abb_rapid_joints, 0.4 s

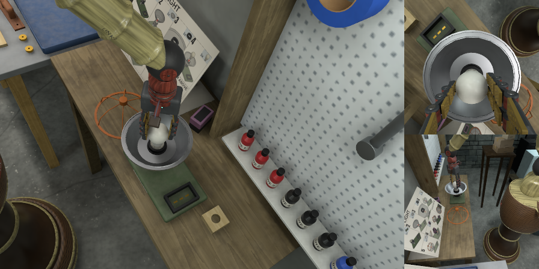R joints 1 23 31 85 -1 41 -72, 632 -12 1085, 0 -1 -100, -95 32 0, 55. Torso joints 418. Base. Camera 514 -492 1896, 25 47 -85, 96 -22 15
MoveAbsJ [1.0,23.1,31.2,84.8,-0.7,40.8,-71.6], vmax, fine, tool0;
g_MoveTo 55.4;
Set_torso [417.5];
Set_base [0.0,0.0,0.0];

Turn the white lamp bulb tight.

MoveAbsJ [1.2,22.8,31.4,84.9,-0.1,40.6,-36.3], vmax, fine, tool0;
g_MoveTo 47.5;
Set_base [0.3,-0.1,0.0];
